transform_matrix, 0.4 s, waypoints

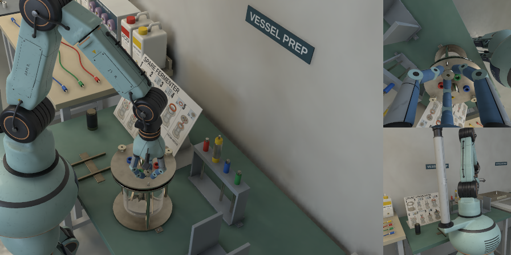R 241 -278 1058, 0 -1 -100, -43 90 -1, 19, tips 0 -15 146, 16 10 146, -16 9 146. Base. Camera -228 -1088 2036, 46 61 -65, 84 -54 8
matrix: -0.902 -0.432 -0.001 0.241 -0.432 0.902 -0.007 -0.278 0.004 -0.006 -1.000 1.058; gripper: 0.019; thumb: 0.000 -0.015 0.146; index: 0.016 0.010 0.146; middle: -0.016 0.009 0.146
base: 0.000 0.000 0.000

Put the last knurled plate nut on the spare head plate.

matrix: -0.901 -0.435 -0.004 0.241 -0.435 0.901 -0.012 -0.278 0.008 -0.009 -1.000 1.050; gripper: 0.004; thumb: 0.000 -0.004 0.141; index: -0.001 0.000 0.137; middle: -0.001 0.001 0.138
